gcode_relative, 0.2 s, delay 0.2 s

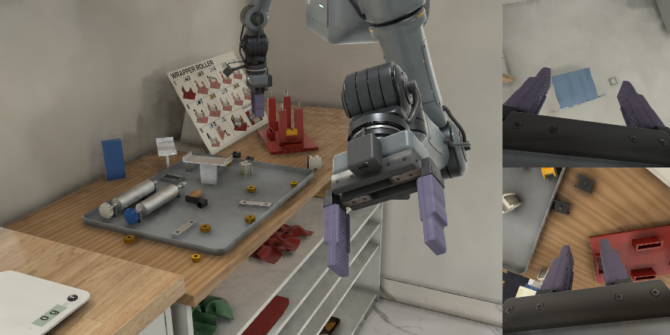R 156 -586 1002, 0 0 -100, 10 -99 0, 39. L 161 702 1208, 19 82 -54, -77 47 44, 94. Base. Camera 331 1212 1499, -8 -93 -35, -99 10 -4

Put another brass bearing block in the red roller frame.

T1 G91 G1 X34.6 Y18.7 Z-24.2
